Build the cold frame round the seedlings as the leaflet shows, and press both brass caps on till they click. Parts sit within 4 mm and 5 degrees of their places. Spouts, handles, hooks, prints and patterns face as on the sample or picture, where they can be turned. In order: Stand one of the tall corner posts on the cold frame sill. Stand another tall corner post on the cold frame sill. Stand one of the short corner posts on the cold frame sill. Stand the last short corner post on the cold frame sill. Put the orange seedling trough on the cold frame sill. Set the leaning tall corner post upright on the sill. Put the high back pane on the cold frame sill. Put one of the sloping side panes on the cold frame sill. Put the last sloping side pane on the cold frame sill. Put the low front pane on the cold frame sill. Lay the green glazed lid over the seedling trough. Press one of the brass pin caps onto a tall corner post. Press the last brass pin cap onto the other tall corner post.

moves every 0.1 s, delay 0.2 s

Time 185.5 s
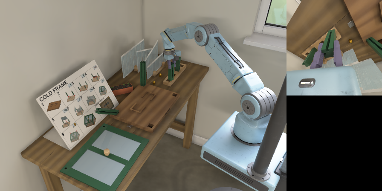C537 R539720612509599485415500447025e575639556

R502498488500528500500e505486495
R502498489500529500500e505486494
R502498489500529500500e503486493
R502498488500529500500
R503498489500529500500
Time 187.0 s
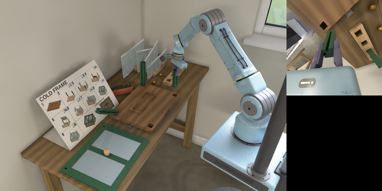C537 R543717594484598492457501590025e575615539

R503498490500529500500
R503498489500529500500
R503498490500528500500
R503498490500528500500
R503500490500528500500
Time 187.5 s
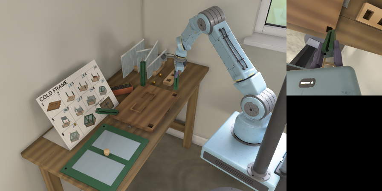C537 R544716588482598501511501599025e571610530

R502505491500525500500
R502510493500520500500
R501514496500511500500
R501514498
R500511500
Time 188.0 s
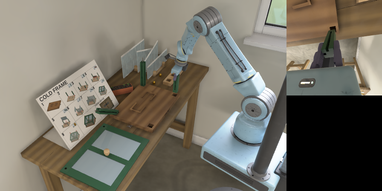C537 R545719584484598508548501588025e566609525

R500506500500500500500
hold
R500501500
hold
hold
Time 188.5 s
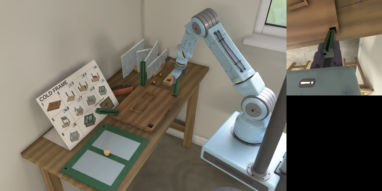C537 R545723584484598508549501587025e565611527

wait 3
R498499502501500499500
R496499504
R496499503
hold
hold
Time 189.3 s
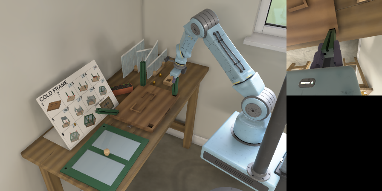C537 R544723585485598509549500587025e564612526

hold
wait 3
R501503500e503500503
R501506500501501500500e503501505
R501507500e501502504
R500507500e500503504
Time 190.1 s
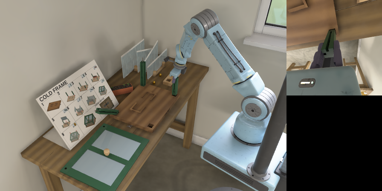C537 R544724585485598510550499587025e564612527

R500508500e499504504
R500509500e499505505
R500514500e498508507
R500518500e497510509
R500517500e497510508
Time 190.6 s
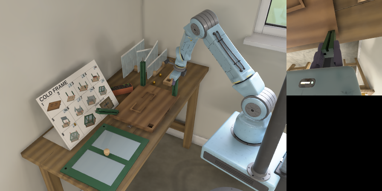C537 R544728585485598510550499587025e564615530

R500513500e498507506
R500510500e498506503
R500507500e498503501
R500503500e498502499
R501501500e498501498
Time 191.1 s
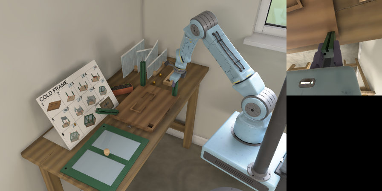C537 R544730585484598510550500587025e564616531

R501500500e498500498
Re498500499
hold
hold
R501500500500500499517
hold
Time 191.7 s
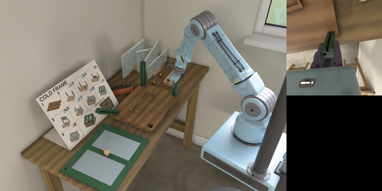C537 R544730585484598510550499587025e564616531

R500500500
hold
R500498501
R501494502
R501487503
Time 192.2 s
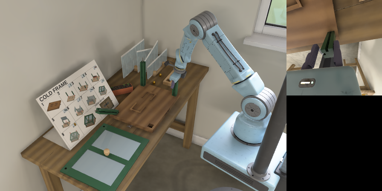C537 R544730585485598510550499587042e564616531

R501478502
R502475511500500501504
R505477529501500502500
R508485546501500503500
R509491557502500503500
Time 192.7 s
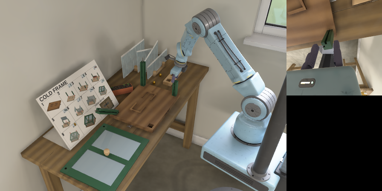C537 R546719592483598510550499587046e566612529

R509495561502500504500
R509496562502500504500
R510495562502499504500
R510495562503500504500
R509496557503500504500
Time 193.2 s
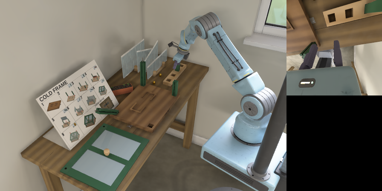C537 R550716620478597513550500587046e571622543

R507496548502500504500
R506496543502500503500
R505500538502500503500
R504506532
R504509528501500502500
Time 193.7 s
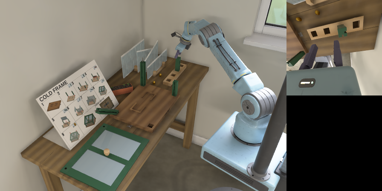C537 R555713648472595516549500587046e581641560

R503512520
R501514510
R499512503
hold
hold
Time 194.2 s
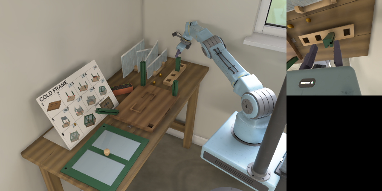C537 R556720658470594517549501587046e589663570

hold
hold
R499504500
R498508499
R497514497
R497517496
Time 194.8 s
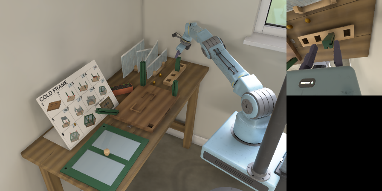C537 R556721658469594517549500587046e588663570

R497516497
R498512498
R499507499
R499504499500500501460
R500502500500500501460
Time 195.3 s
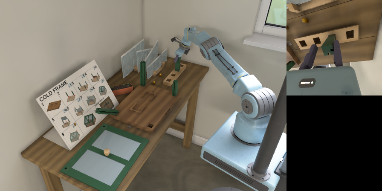C537 R555728657470594517549500587046e586664569

R500500500500500500460
R500500500500500500461
hold
hold
R500498500
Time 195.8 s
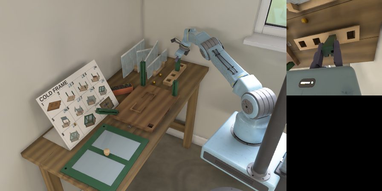C537 R555729656469594517549501587025e586664569

R500489500
R500479498500499500500
R495477486500495500500
R490483474500491500500
R485489462500489500500
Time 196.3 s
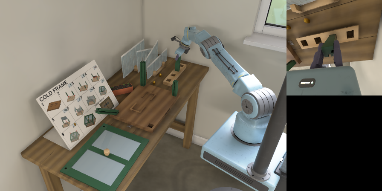C537 R555723656468593517548501588025e585657567

R484495455500487499500
R482498450500484499500
R480498445500482500500
R478498441499481500500
R478497440499482500500
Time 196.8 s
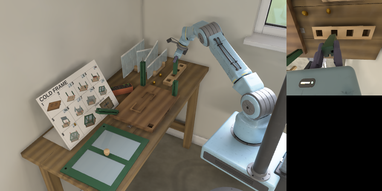C537 R546719633466593510525499597025e579633555

R478498441499482500500
R479498441500481500500
R479498442500481499500
R479498442500481499500
R478498441499481500500
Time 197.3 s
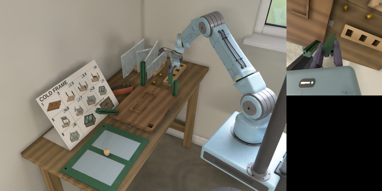C537 R535718604464593499494499600025e576620544

R478497441499482500500
R479497441500482500500
R479498442500481500500e495487480
R479498442499481500500e494490481
R479498441499482500500e491491479
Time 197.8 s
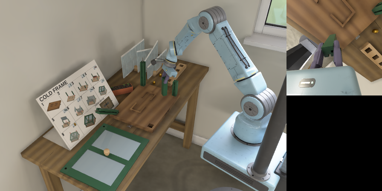C537 R522717569468594486457499590025e572609530

R479498440500482500500e489492477
R479497441500481500500e488493477
R480498443500481499500e487495478
R480498443500482500500
R482500448500484500500
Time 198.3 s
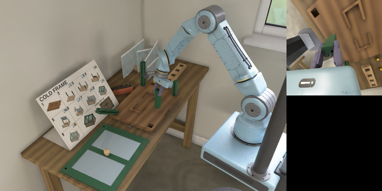C537 R512716540474594477431499572025e567605520

R485506456500486500500
R489512469500490500500
R494515484500495500500
R498513496
R500509500
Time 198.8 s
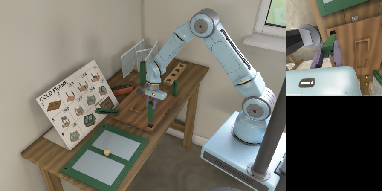C537 R503718515482594471414499551025e560606511

R500504501
hold
hold
hold
hold
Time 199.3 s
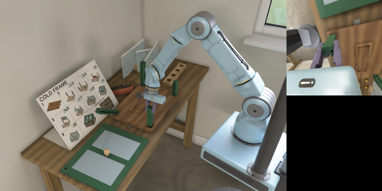C537 R502722513482594470413499550025e557608512

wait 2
R501502500499500500500
R501504499
R501506499
R500507499
R500508500
R500509500
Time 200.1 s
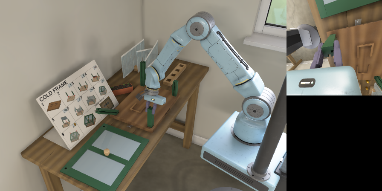C537 R502724513482594470413499550025e557609513

R500514500
R500518500
R500516500
R500512500
R500510500
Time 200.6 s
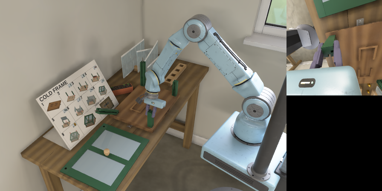C537 R502729513482594469413500550025e554613516

R500506500
R500503500
R500500500
hold
hold
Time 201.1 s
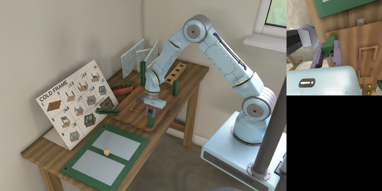C537 R502729513482593469413500550025e554613516

R499500501500500500517
hold
hold
hold
R500499500
R499496500
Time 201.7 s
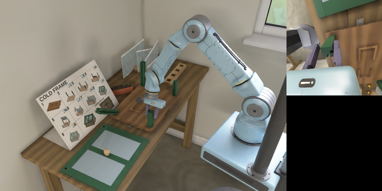C537 R502729514482594469413500550042e554613516

R498491501
R498482501
R497475503501498500530
R493479511503490499500
R488489521505482499500
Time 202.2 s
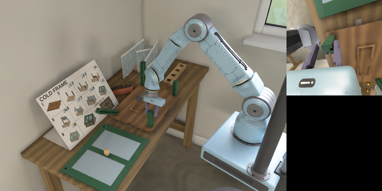C537 R501724514482594469413500549042e557609513

R484500527507476499500
R483505530509473499500
R482508531509472499500
R482508532509472499500
R482508533509471500500
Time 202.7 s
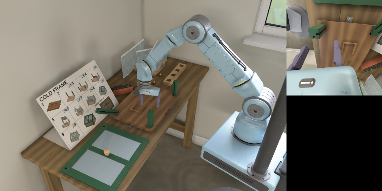C537 R494721526495597477401498512072e551616514

R481508533509471501500
R481508533509472502500
R481507533509472502500
R480507532509471502500
R480507532509472503500
